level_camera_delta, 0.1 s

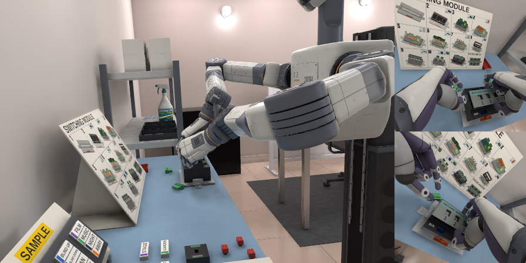R -26 272 1011, 3 100 1, -99 3 -12, 26, tips 16 19 107, 16 75 107, 7 45 62, -10 42 56, -22 42 51. L -33 245 906, -8 67 74, 98 -9 19, 11, tips 14 -29 125, 15 -65 125, 7 -44 74, -10 -41 66, -21 -40 59. Base. Camera 351, -1 18 98, 100 6 0

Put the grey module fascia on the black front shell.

R499503501500500500485t501507499i501494499m500500500r500499500l500500500 L500500500500500500499t500500500i500500500m500500500r500500500l500500500 B500500500
